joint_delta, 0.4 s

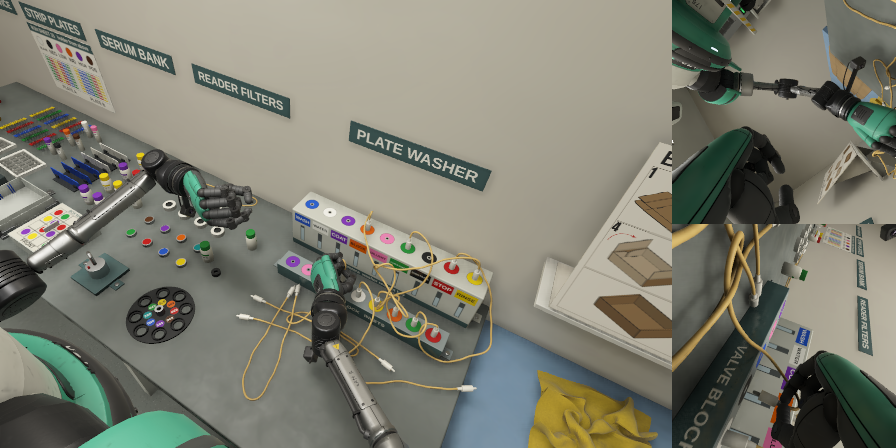R joints 40 44 -72 100 -35 -29 18, 569 -96 88, 92 -21 -33, 24 97 6, 0, tips 18 38 106, 19 51 108, 7 45 62, -10 42 56, -22 42 51. L joints 21 27 -12 97 122 -78 -164, 463 61 278, 54 -84 10, 84 54 0, 6, tips 17 -32 106, 18 -62 108, 6 -44 74, -10 -40 66, -21 -39 59. Torso joints 353. Base. Camera 77 -306 754, 63 32 -70, 51 -86 7

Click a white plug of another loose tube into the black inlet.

R496506494510504490489500t503520487i504482487m500500500r500500500l500500500 L500500500499500500500499t500500500i500500500m499500500r500500500l500500500 B500500500
